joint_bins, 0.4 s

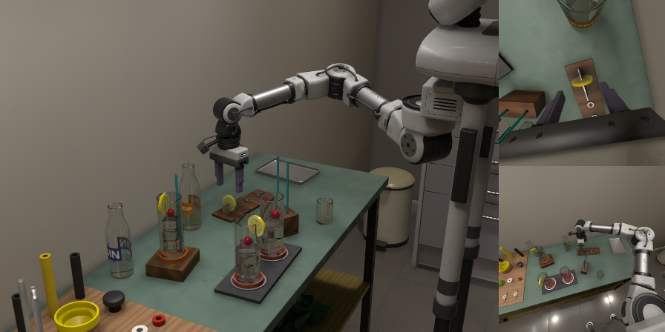R joints 36 103 -96 96 -77 82 -18, 761 107 948, -1 1 -100, 97 -24 -1, 66. Torso joints 652. Base. Camera -78 1536 1701, 44 -81 -39, -88 -47 -1

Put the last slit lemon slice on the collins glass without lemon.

126 117 115 129 115 116 131 154 128 128 128 128
